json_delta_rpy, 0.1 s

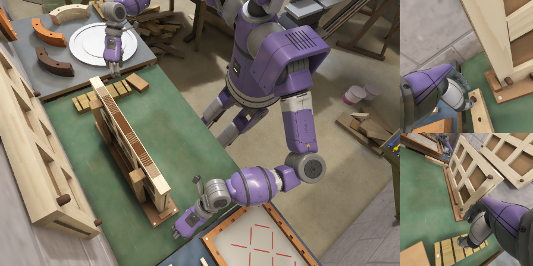R 469 -239 182, 0 0 -100, 50 87 0, 44, tips 15 17 124, 24 76 125, 7 76 125, -10 40 66. L 445 442 73, 0 0 -100, -94 -34 0, 23, tips 15 -28 124, 23 -66 125, 6 -66 125, -10 -40 66. Base. Camera 558 517 927, -33 -40 -85, -89 42 15

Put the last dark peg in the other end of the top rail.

{"right": {"grip": 0.47}, "left": {"position": {"x": 0.5, "y": -0.4, "z": -8.9}}}
